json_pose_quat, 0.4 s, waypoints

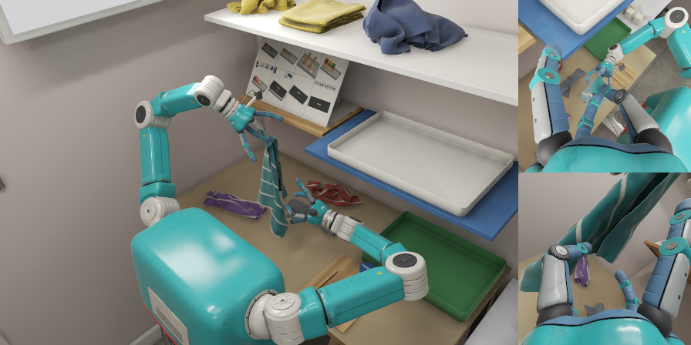R 410 43 241, -21 97 14, 98 22 0, 52, tips 0 -32 123, 97 0 108, 0 33 123, -96 0 109. L 358 80 495, 42 -58 -69, -16 -80 58, 0, tips 0 1 124, 76 0 122, 0 -9 125, -75 0 122. Base. Camera -340 -722 1153, 51 62 -59, 73 -68 -8
{"right": {"position": [0.410, 0.043, 0.241], "rotation": [0.589, -0.412, -0.511, -0.472], "gripper": 0.052, "thumb": [0.000, -0.032, 0.123], "index": [0.097, 0.000, 0.108], "middle": [0.000, 0.033, 0.123], "ring": [-0.096, 0.000, 0.109]}, "left": {"position": [0.358, 0.080, 0.495], "rotation": [0.315, 0.920, -0.007, 0.232], "gripper": 0.000, "thumb": [0.000, 0.001, 0.124], "index": [0.076, 0.000, 0.122], "middle": [0.000, -0.009, 0.125], "ring": [-0.075, 0.000, 0.122]}, "base": [0.000, 0.000, 0.000]}

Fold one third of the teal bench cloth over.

{"right": {"position": [0.410, 0.044, 0.241], "index": [0.097, 0.000, 0.109]}, "left": {"thumb": [0.000, -0.019, 0.110], "index": [0.075, 0.000, 0.122], "middle": [0.000, 0.021, 0.104]}}
